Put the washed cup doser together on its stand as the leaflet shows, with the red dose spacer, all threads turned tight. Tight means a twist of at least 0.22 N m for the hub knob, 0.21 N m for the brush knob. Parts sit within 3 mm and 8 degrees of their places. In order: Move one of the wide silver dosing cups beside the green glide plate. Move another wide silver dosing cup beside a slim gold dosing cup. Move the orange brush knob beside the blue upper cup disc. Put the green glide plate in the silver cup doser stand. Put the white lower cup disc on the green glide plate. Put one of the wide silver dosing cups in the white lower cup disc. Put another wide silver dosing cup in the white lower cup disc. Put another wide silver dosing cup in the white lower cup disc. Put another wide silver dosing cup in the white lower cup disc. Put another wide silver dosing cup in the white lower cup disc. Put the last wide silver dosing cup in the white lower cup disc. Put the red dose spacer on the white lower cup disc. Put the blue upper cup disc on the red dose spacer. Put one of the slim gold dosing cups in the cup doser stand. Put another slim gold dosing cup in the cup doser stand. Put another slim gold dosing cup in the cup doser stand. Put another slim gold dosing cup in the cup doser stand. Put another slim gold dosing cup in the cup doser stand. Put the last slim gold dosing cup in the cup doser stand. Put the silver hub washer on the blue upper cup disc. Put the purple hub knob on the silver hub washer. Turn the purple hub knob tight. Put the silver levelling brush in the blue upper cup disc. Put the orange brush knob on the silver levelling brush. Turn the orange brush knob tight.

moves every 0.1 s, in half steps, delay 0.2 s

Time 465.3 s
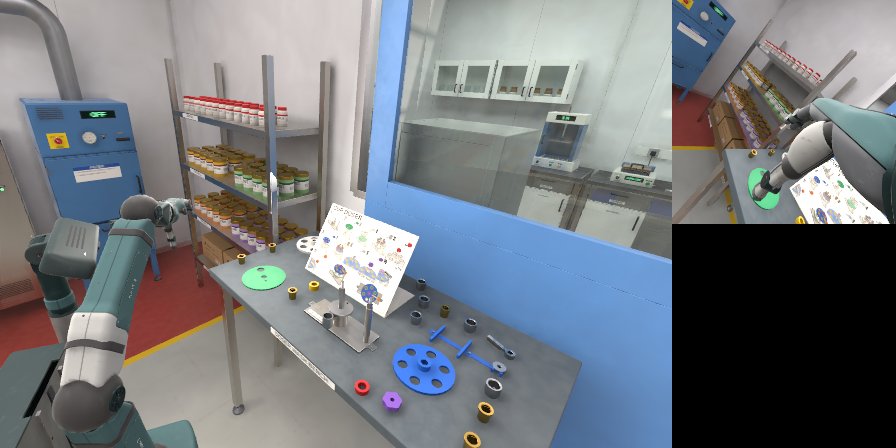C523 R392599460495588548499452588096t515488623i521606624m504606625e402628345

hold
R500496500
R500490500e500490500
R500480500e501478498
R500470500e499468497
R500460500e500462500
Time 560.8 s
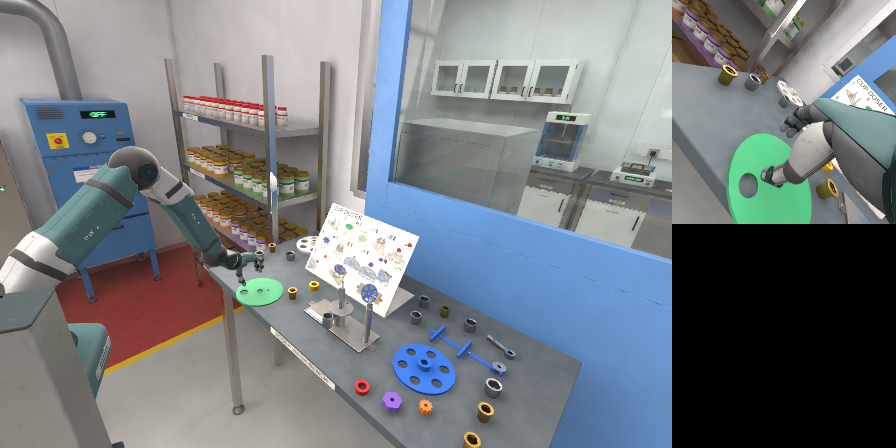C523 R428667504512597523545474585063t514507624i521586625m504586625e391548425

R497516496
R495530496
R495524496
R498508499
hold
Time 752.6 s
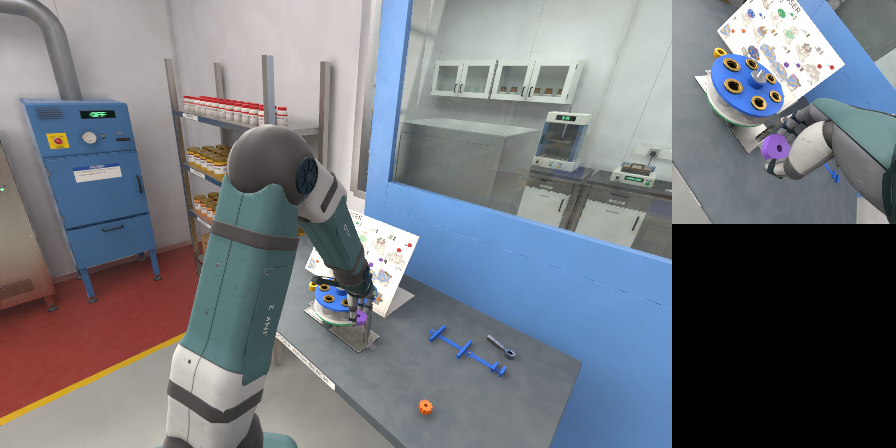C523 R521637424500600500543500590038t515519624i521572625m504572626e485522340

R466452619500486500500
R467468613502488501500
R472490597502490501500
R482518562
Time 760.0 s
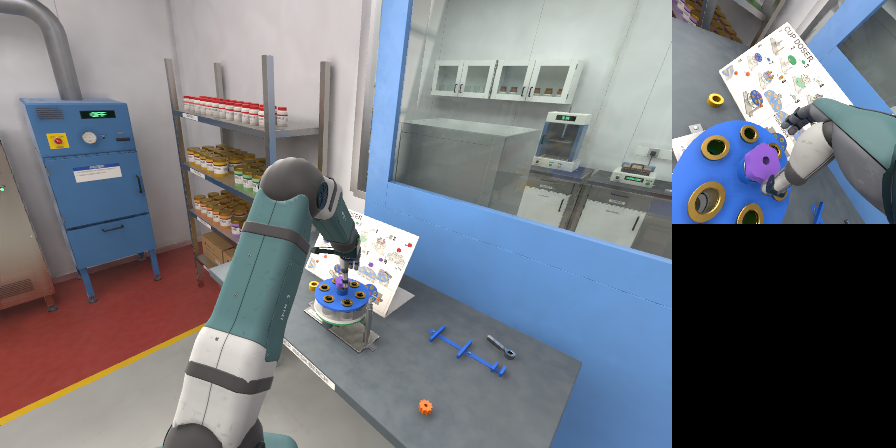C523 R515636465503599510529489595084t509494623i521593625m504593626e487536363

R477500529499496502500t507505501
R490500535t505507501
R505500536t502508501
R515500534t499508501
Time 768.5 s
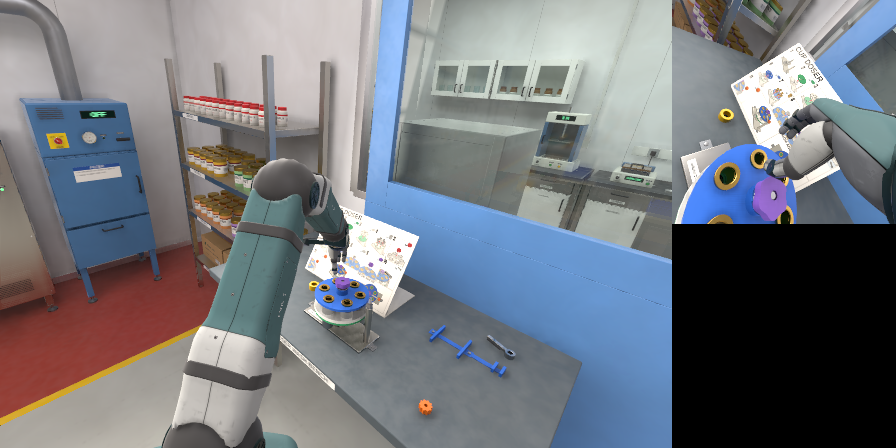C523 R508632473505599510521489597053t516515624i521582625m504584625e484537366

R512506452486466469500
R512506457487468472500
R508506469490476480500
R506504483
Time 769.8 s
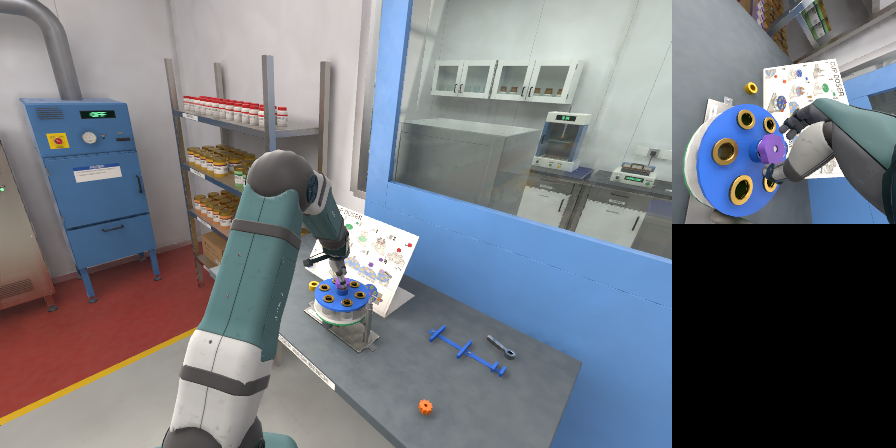C523 R511636460529596503489500599054t515513624i521581625m504581625e484533361

Rt500504500i500495500
Rt500504500i500495500m500496500
Rt500504500i500495500m500496500
Rt500499500i500499500m500496500
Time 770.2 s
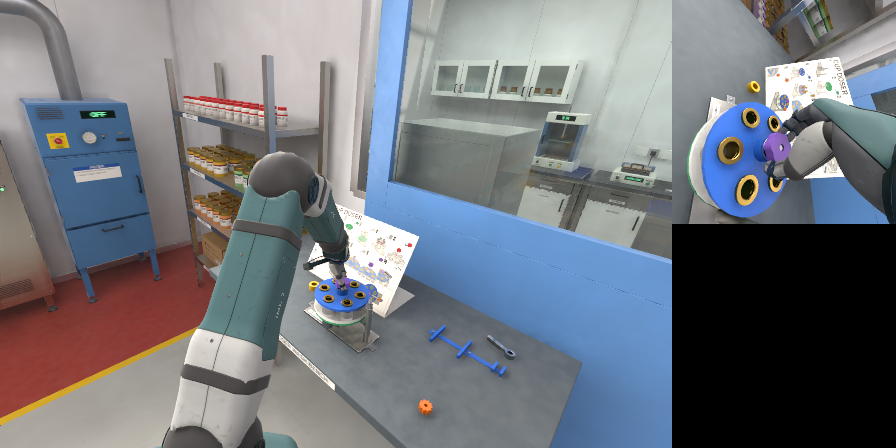C523 R511638459529596503489500599043t515517624i521575625m504575625e484534362

Rm500499500
Rt501515497i499490498m500496499
Rt503532492i499479495m501491498
Rt504542485i499472491m501486496
hold
Rt503541484i499471490m500484495
R500500500499502502500
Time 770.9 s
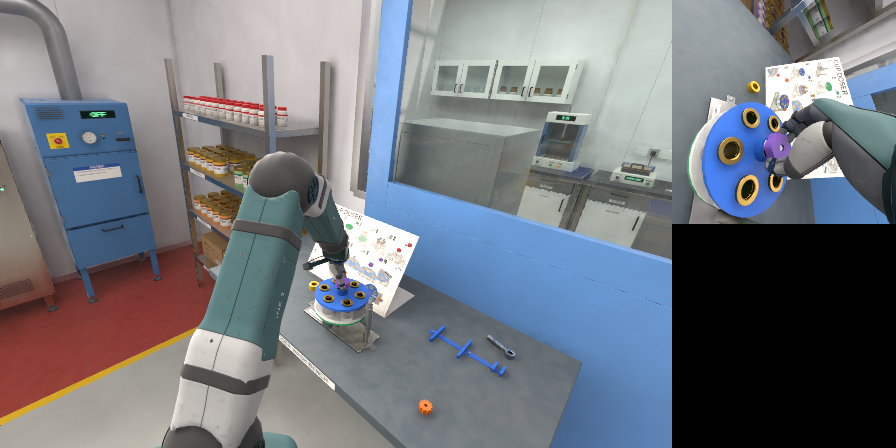C523 R511638459529596503489500599037t516521624i521573625m504573625e484534362

R502498501498510508500
R504498502499518515500
R504498502500522518500
R506498501500524518500
R506498501500524518500
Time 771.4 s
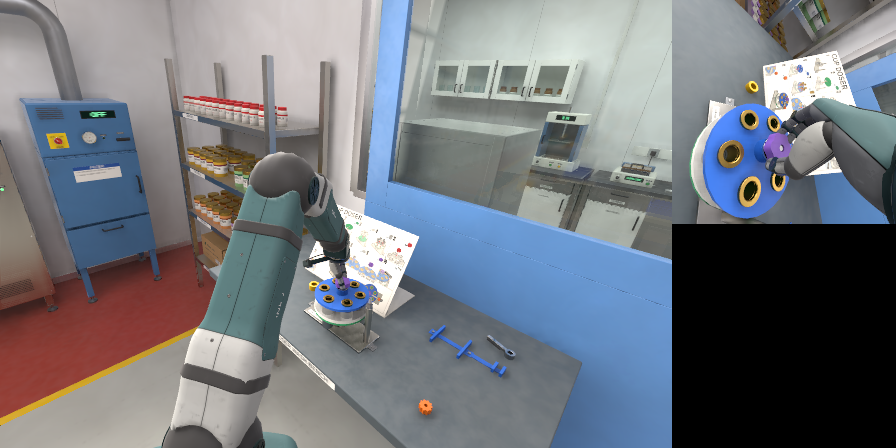C523 R511638459524597500496500600036t514521624i522572625m503572625e485534362

R506498501502526519500t508541484
R507498499502526519500
R510498498503526517500t512542484i497474491
R508498497505526518500
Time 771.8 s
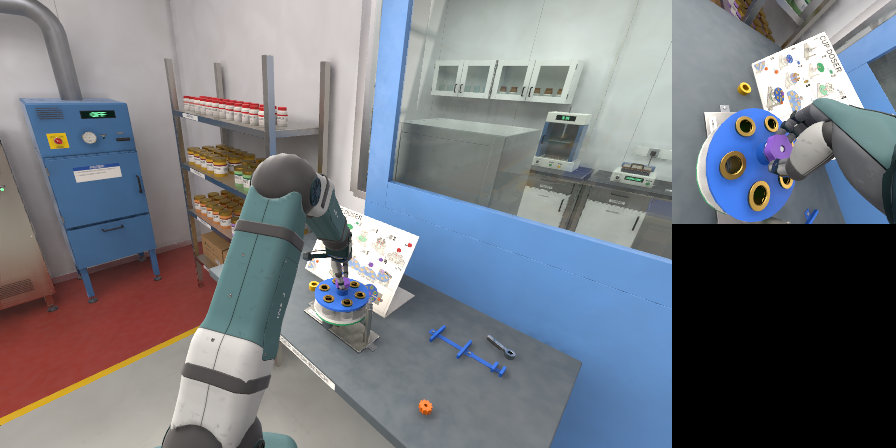C523 R511638460511599498513500599036t509520624i523570625m504572625e485534362

R508498497505528518500
R508498497505526518500
R508498497508526517500t513541484i498473490
R508500497508528517500
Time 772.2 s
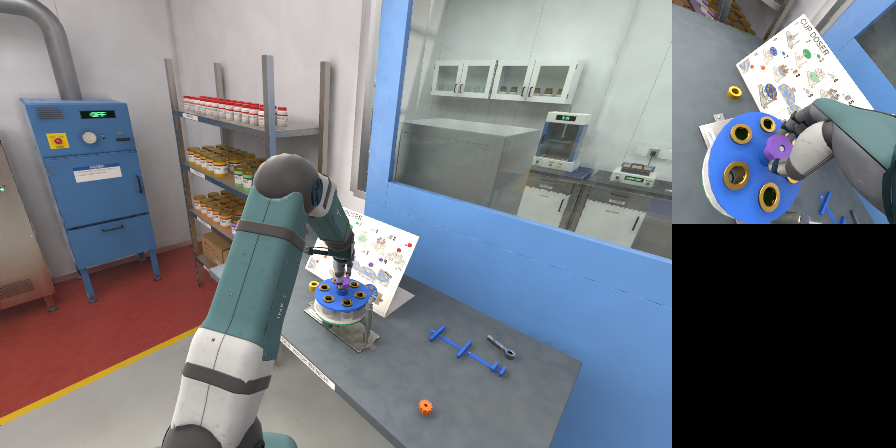C523 R511638460497600501533500594036t510521624i522571626m503572625e486534362

R507500494509528518500
R507500494509526518500
R507500494509526518500
R507500494510526516500t513541483
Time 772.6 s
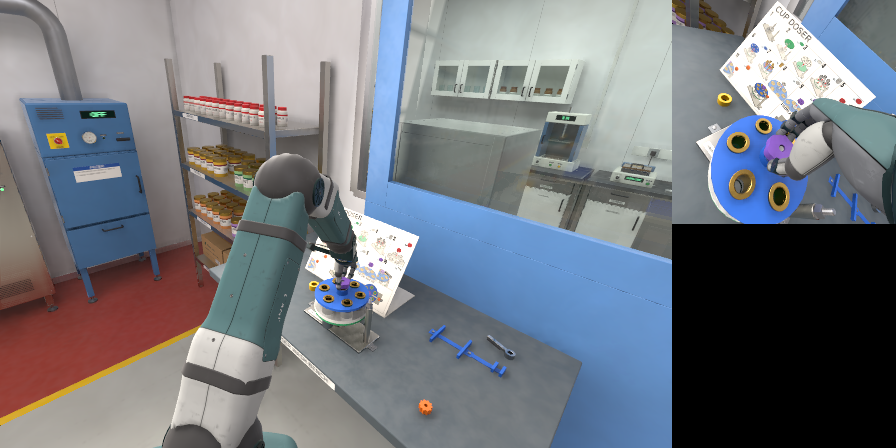C523 R511638460488599507547500588035t511521624i522571626m503572625e486534361

R507500494510524516500
R507500494508516511500
hold
R504498495501504503500
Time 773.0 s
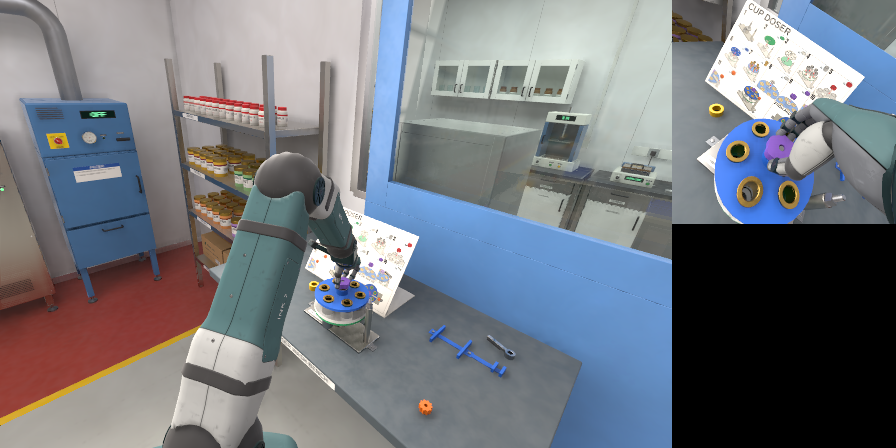C523 R511638460479596516561500579035t512521624i523570626m503573625e487534361

hold
Rt514540483i497473489
hold
hold
R501498498500500500500
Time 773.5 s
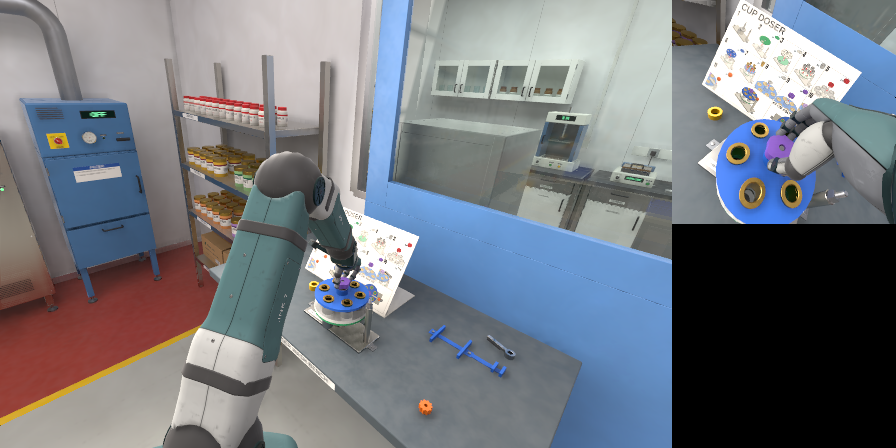C523 R511638460478596518562500578035t512522624i522571626m503573625e487533360

hold
hold
hold
R500500500500500500500
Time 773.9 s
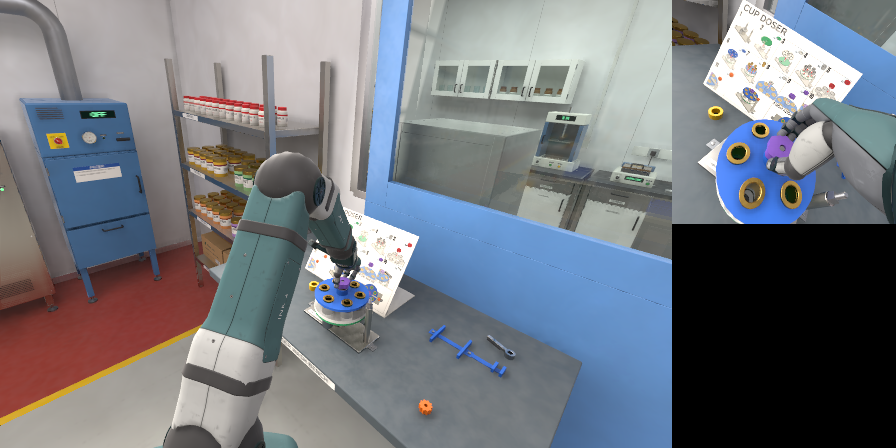C523 R511638460478596517561500579035t514522624i520571626m503573624e487533361

hold
hold
hold
R501498498t509529491i500480494m501489498
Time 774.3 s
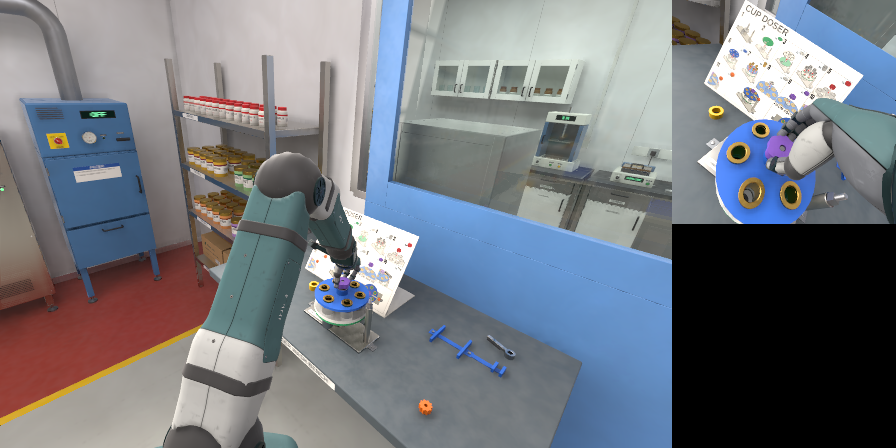C523 R511638460479596517560499580035t514522624i520571625m502572624e487534361

R504498495501506503500t503509499i500494499m501497500
R505498494502508505500t500499500i500501500m500501500
R504500495t500497500i499503500m500503500
Rt500494500i499505500m500504500
Rt501485499i499514499m500515500
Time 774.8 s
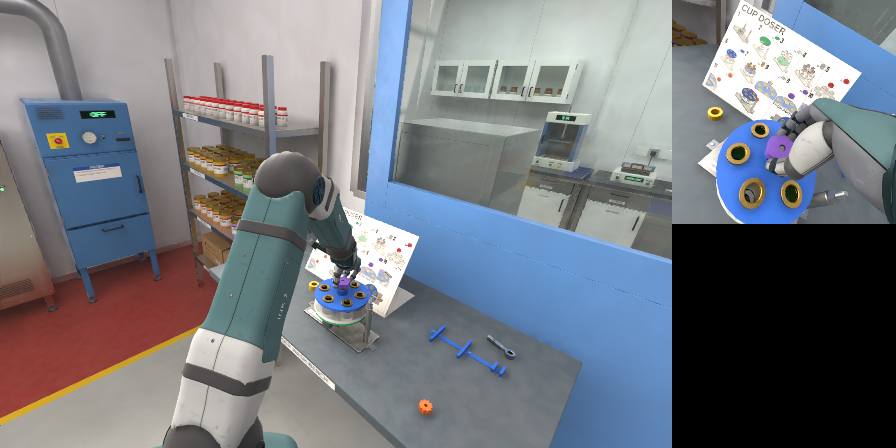C523 R511638460478596518563500578040t514519624i521574626m502575625e487533360

Rt501489500i500514499m501513500
R503498499t501494500i500508499m501505500
Ri501500500
R500500500t500501500
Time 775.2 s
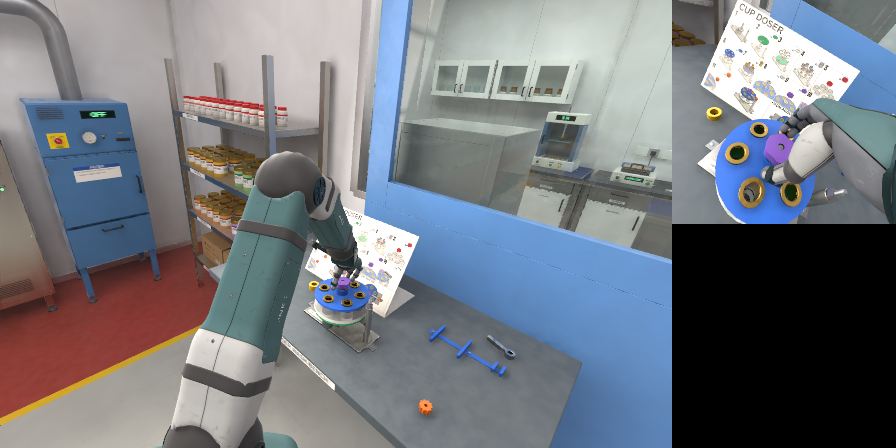C523 R512638460478596518563500577064t515508624i521587625m503588625e487533360

Ri500498500m501499500
Ri500499500
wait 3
R501500498
hold
hold
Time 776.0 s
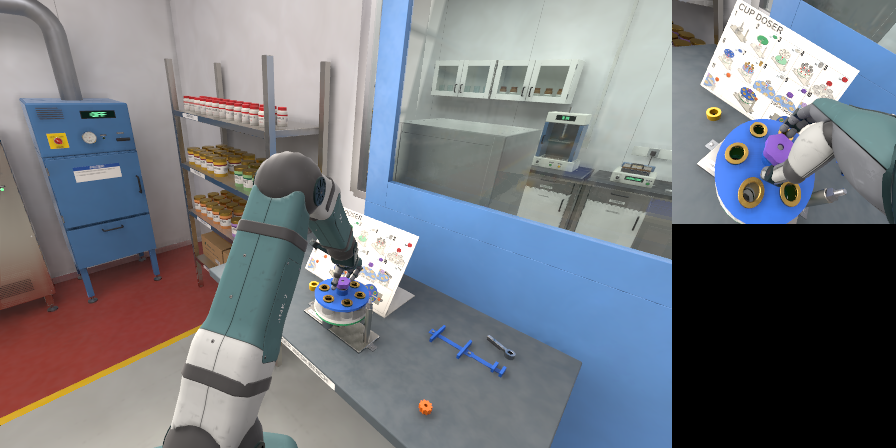C523 R512638459478596518563500577062t515508624i521585625m504585625e487533360

R502498501
R500492500497496496500
R500484500494490493500
R497482501492484489500
R498484504493482488500
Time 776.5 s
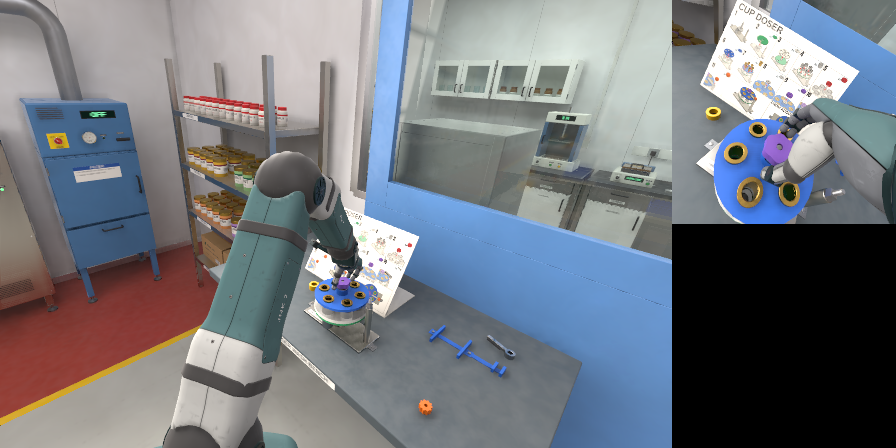C523 R512638459478596518562500578062t515508624i521585625m504585625e487533360

R498488504493482488500
R499490502494484490500
hold
R498498499498498499500
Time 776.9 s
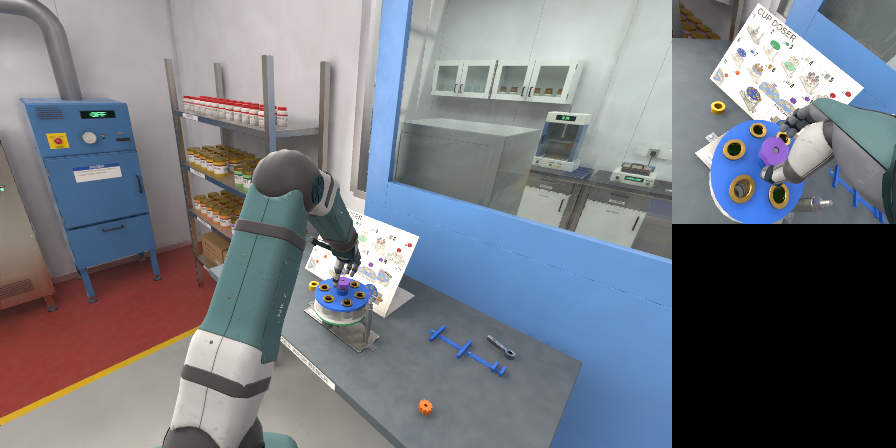C523 R512634459485598510552500585062t515508624i521585625m504585625e486532359

hold
hold
R500474500
R500448500
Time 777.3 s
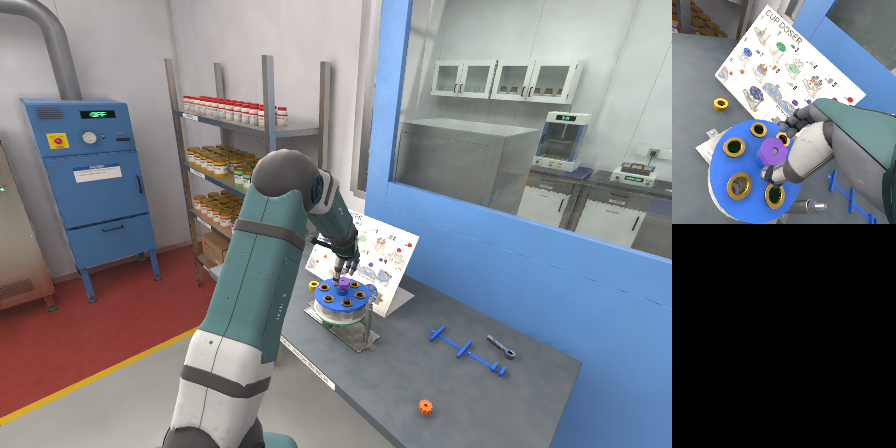C523 R512634459486599507549500587062t515508624i521585625m504585625e486532359

R500438500
R500446500
R500470500
hold
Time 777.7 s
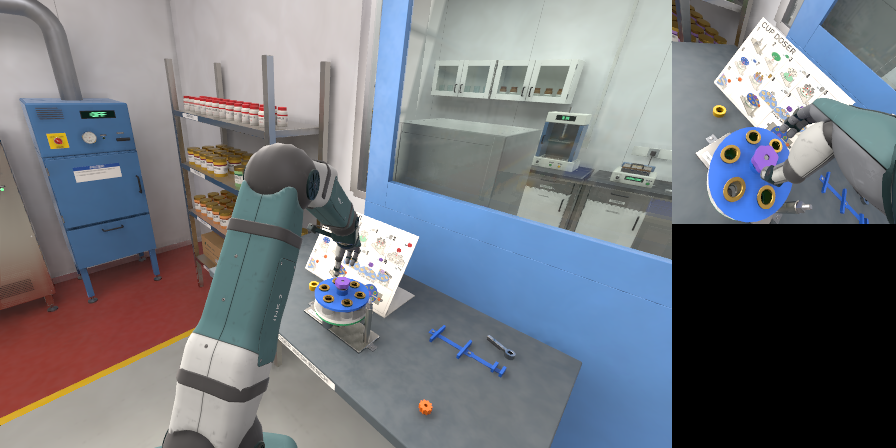C523 R512622459486599508549500587062t515508624i521585625m504585625e485529355

hold
hold
B501500496
B505500485
B511500470
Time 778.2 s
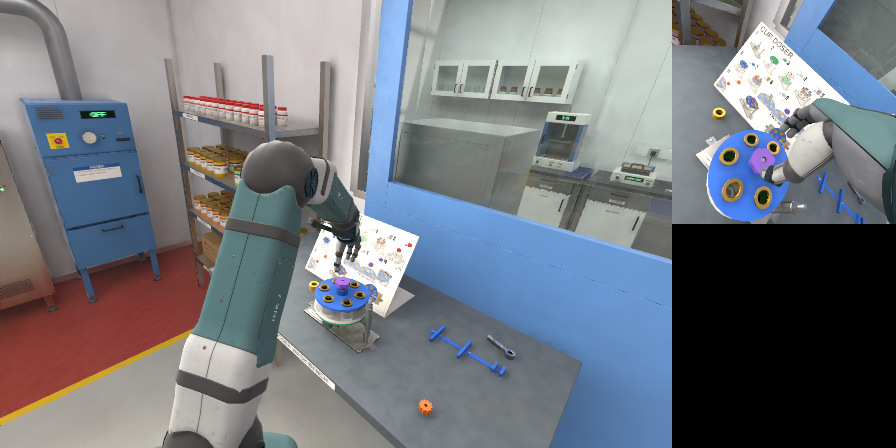C523 R512621459486599508549500587062t515508624i521585625m504585625e484529354

R503500504 B517499456
B522499444
R502500501 B525499436
B527499431
